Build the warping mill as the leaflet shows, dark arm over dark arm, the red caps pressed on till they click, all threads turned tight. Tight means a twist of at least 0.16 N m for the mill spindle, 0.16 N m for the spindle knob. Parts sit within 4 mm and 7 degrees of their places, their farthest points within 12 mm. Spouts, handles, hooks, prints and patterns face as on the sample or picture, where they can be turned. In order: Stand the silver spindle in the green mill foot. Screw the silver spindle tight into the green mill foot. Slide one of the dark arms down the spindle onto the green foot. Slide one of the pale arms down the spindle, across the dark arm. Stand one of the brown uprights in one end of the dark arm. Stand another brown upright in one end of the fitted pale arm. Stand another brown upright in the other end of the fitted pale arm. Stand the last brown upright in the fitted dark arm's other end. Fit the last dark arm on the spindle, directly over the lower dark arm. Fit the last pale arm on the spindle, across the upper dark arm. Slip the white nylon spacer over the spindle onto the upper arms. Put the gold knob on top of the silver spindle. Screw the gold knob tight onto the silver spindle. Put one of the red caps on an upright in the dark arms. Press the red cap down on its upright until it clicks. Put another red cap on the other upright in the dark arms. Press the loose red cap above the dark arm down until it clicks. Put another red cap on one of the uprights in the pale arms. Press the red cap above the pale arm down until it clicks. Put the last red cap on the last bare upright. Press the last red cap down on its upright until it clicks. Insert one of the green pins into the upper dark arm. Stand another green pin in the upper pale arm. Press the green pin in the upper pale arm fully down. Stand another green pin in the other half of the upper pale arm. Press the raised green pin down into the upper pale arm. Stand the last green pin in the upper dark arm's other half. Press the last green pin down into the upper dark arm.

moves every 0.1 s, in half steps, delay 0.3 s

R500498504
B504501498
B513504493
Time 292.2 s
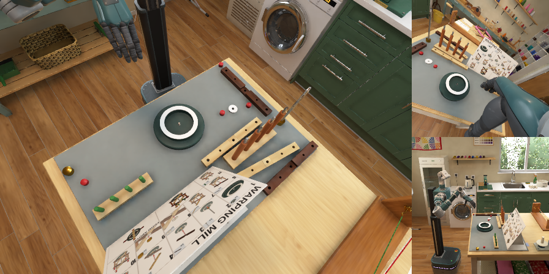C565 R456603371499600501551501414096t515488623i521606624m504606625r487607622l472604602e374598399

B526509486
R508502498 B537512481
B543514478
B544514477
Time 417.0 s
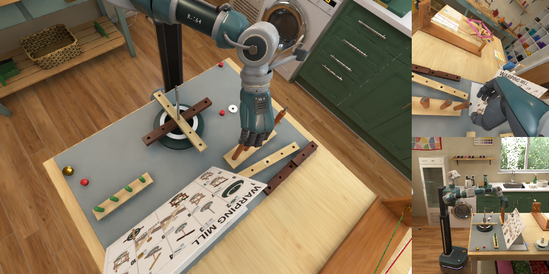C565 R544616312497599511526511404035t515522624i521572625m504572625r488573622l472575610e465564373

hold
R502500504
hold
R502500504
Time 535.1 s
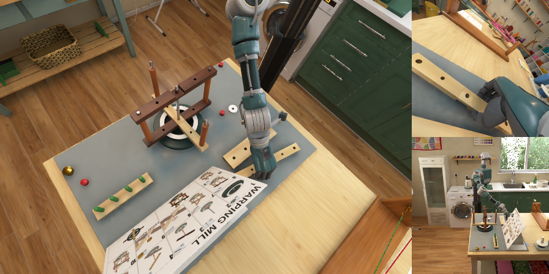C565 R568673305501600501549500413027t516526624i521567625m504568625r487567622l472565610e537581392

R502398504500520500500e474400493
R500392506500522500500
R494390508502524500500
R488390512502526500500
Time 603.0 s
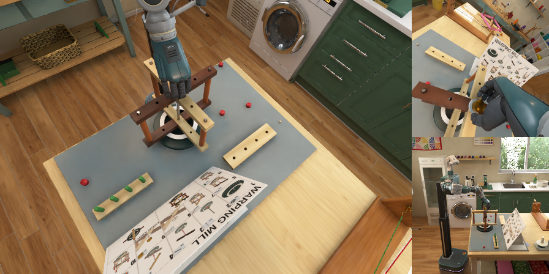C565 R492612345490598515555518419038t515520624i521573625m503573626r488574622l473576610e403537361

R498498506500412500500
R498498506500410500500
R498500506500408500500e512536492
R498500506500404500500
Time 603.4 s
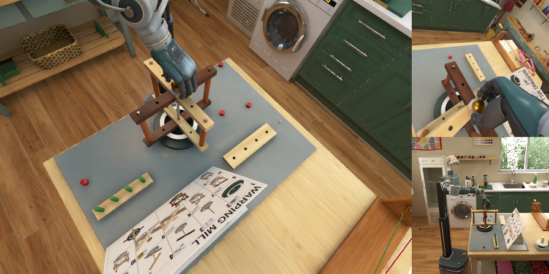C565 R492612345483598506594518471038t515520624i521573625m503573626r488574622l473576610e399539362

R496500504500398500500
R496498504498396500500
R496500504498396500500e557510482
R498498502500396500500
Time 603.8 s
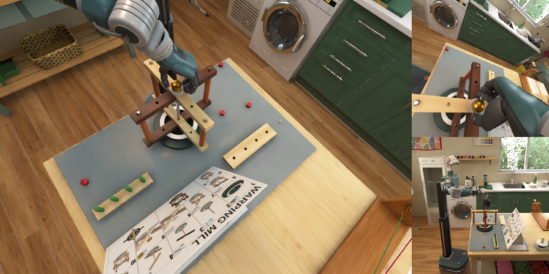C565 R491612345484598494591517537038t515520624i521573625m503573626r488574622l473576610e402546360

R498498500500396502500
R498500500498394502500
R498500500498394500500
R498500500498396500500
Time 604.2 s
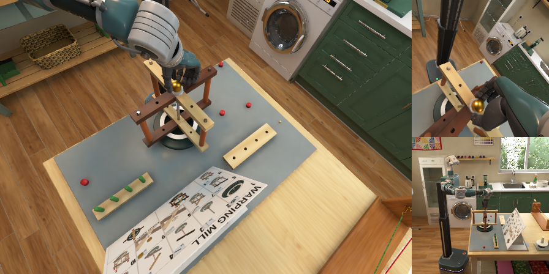C565 R491612344494599484539517591038t515520624i521573625m503573626r488574622l473576610e413549357

R498500498498398502500
R500500498498412502500
R502498500500432502500
R502498502500460502500
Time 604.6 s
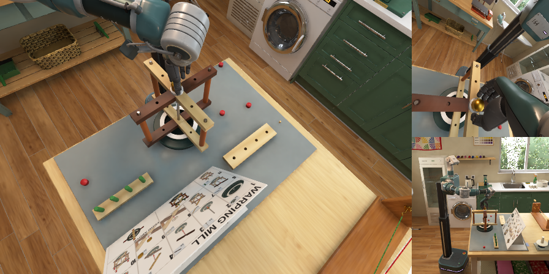C565 R490612344507598484463518591038t515520624i521573625m503573626r488574622l473576610e424550355

R500500502e510460502
R500500502498498500500e504460502
Re504490500
hold
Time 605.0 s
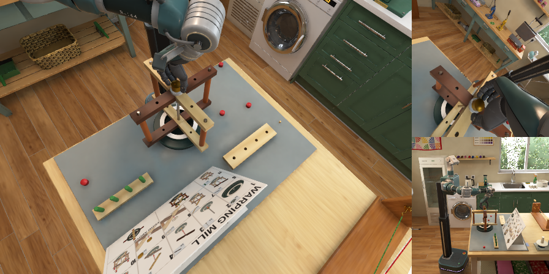C565 R491612343514599490423517561038t515520624i521573625m503573626r488574622l473576610e429550354

hold
Rt500503500i500498500m501497500r500498500
Rt500506500i500496500m501494500r500495500l500497499
Ri500496500
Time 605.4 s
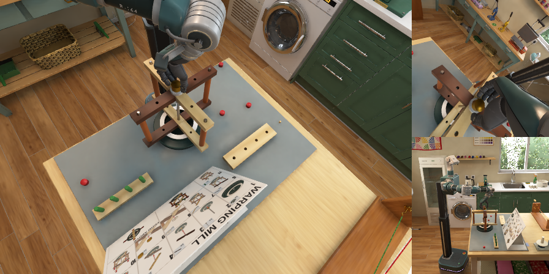C565 R490612343514598489422517560038t515520624i521573625m503573626r488574622l473576610e430545354

Rt500505500i500496500m500494500r500495500l500496500
Rt500504500i500496500m500494500r500495500l500495500
Rt500504500i500496500m500499499r500495500l500495500
Rt500499500i500496500r500495500l500495500
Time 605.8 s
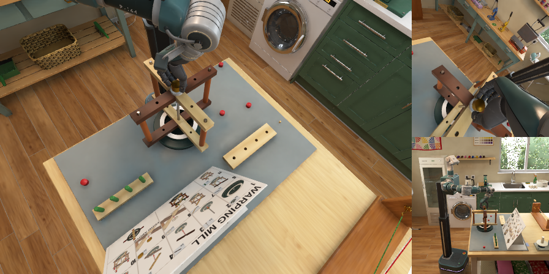C565 R490612343514598489422517560029t515525624i521569625m504568626r488570622l473574609e430545354

Rt500501500i499500500m500497499r500495500l500495500
Rt500507498i500497499m500495499l500494500
Rt501514496i500494498m500494498
R502498504500502500500t501516496i500492498m500494498
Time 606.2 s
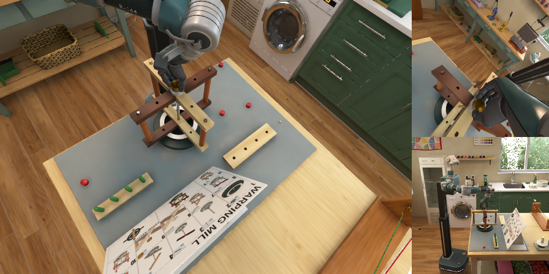C565 R490612343514598489422517560025t515526625i521566626m504568626r488564622l472568609e430545354

R500498504500524500500m500493498
R500498506500550500500
R500498508500576500500t501515496e480508501
R502500508500594498500t501511497i500495498m500494498e466502503
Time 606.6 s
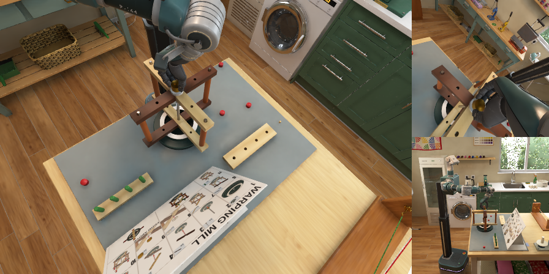C565 R490612343513598489422517561023t515528624i521565625m504567626r488560622l472562609e430545354

R502500508500602498500
R502498508500604500500
R504498506500604500500t501512497e446506508
R504498506500602500500i499495499
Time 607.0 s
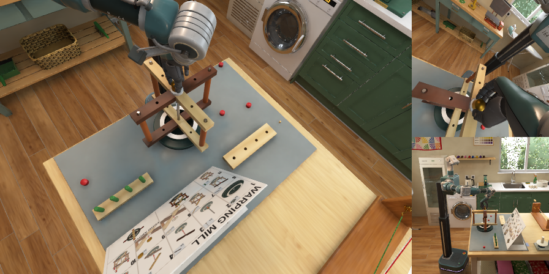C565 R490612344506599484464517592023t515528624i521565625m504567626r488560622l472562609e425546355

R504500506500602500500m501494498e441496514
R506500504500604500500
R506498502500604500500e447484518
R506498502500604500500
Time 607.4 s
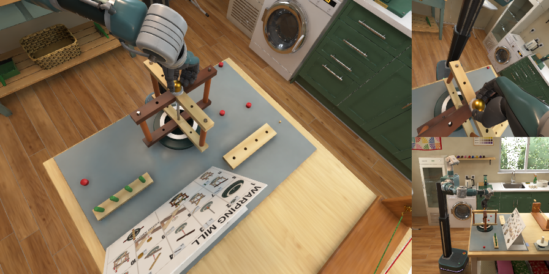C565 R490612344493599485538517591023t515528624i521565625m504566626r488560622l472562609e414547357

R506498502500600500500
R504498502500594498500
R504500500500590498500t501514496i500494499m500493498e482476511
R504500500500588500500t501515496
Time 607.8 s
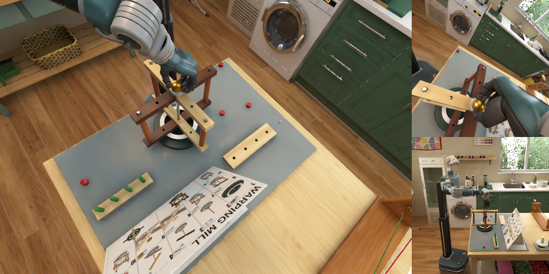C565 R491612345483598495591518538023t515528624i521565625m504566626r488560622l472562609e402544360

R504498500500588502500t501516495i500493498
R504500500500590500500i499493498
R502500500500592500500t500513496i499494498
R502498500500596500500t500515496m500493497
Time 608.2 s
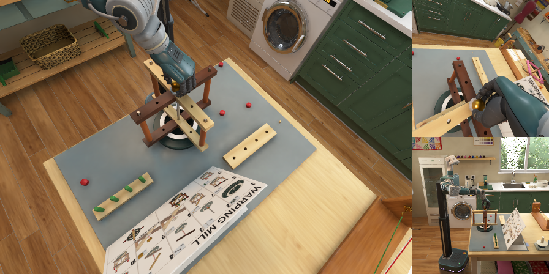C565 R491612345484599506595517472023t515528624i521565625m504566626r488560622l472562609e398539363

R502498498500602500500t500513497
R500498498500604500500t500511497i500496499m500494498
R500498500502604500500t501513497i500495499e557498482
R498498500502604500500t501515496i500494499m501493498
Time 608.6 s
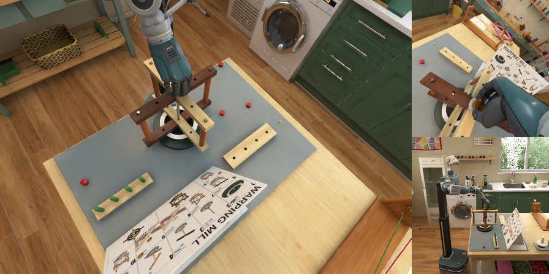C565 R492612345491598516556518419022t515528624i521565625m504566626r488560622l472562609e401538361

R498500500500604502500t501516495e565498485
R498500502500604502500t501517495i499493498m501492497
R498498502502604500500m500492497
R496500504502590500500e540510494
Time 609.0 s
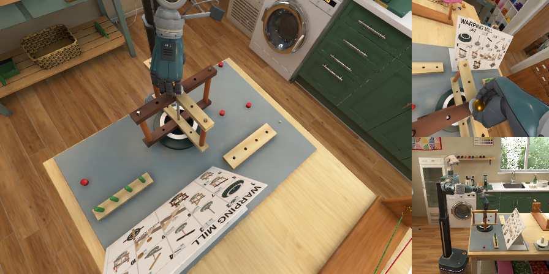C565 R492612344505598518483519403023t515528624i521565625m504566626r488560622l472562609e413538357

R498500504500570500500
R498498506500540500500t502511497i500497499m500493498
R500498504
Ri500496499
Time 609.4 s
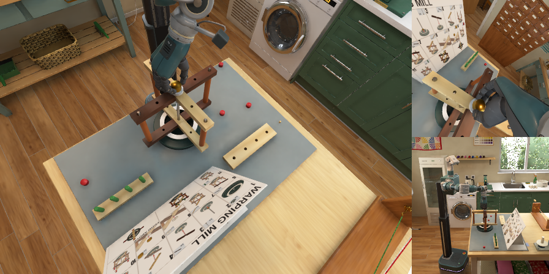C565 R492613343515598511422519440022t514528624i521564625m504566626r488560622l472562609e424540355

hold
R502498504500500500500t500509498i500497499m501495498
Rt500504499i500499499m500498499
Rt500499500i500501500m500501500
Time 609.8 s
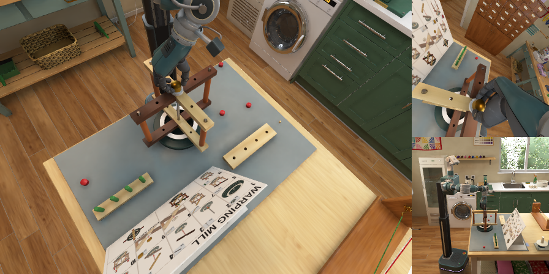C565 R491612343517598508413518455023t515528624i521565625m504566626r488560622l472562609e426540355

Rt500499500i500501500r500502500l500502500
Rt500498500i500502500m500502500r500503500l500503500
Rt500498500i500502500m500502500r500503500l500503500
Rt500495500i500505500m500505500r500506500l500506500
Rt500494500i500505501m500505500r500511500l500511500
Rt500496500i500504500
hold
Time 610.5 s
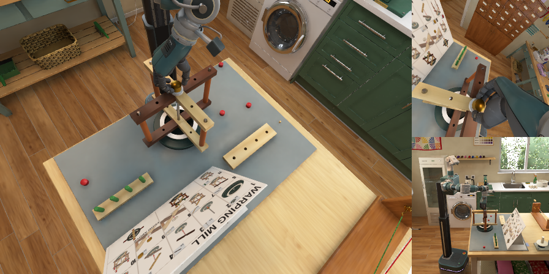C565 R491612343517598508412518455028t515525624i521567625m504569626r488563622l472565609e427540355

Ri500501500
R500500504m500500499
R500500504500496500500
R502500502500474500500
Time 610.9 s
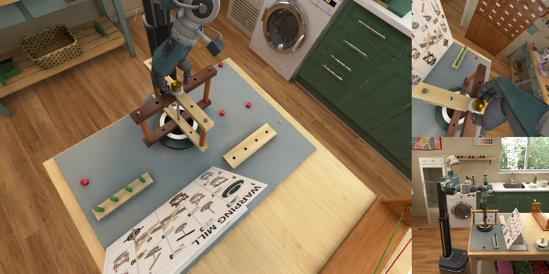C565 R491612343517598508413518455038t515520624i521572625m504574626r488574622l472575609e427540355

R502498500500446502500
R502498502500420502500e468486505
R504498504500400500500
R506498506500390500500
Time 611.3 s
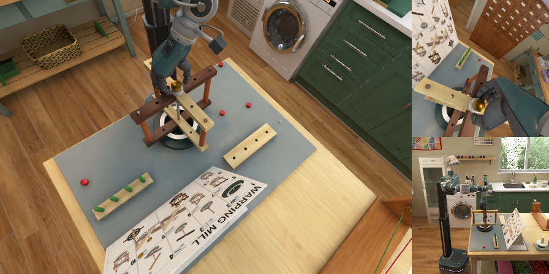C565 R492613343515598510419519444038t515520624i521573626m504574625r488574622l472576609e426540355

R504500506500388500500e435496515
R504500506498388498500
R504498508498388498500
R504498508500390500500e445506518
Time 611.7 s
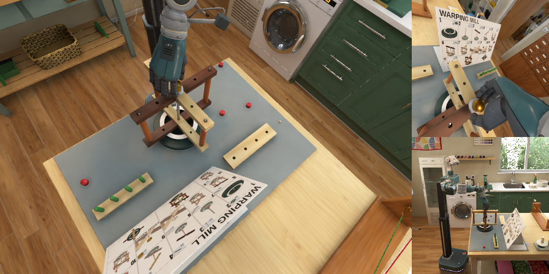C565 R492612344504598518480519404038t515520624i521573626m504574625r488574622l472576609e416538357

R502498508500392500500e457494518
R502500506500400498500e465490515
R502500506500410498500
R500498506500414498500
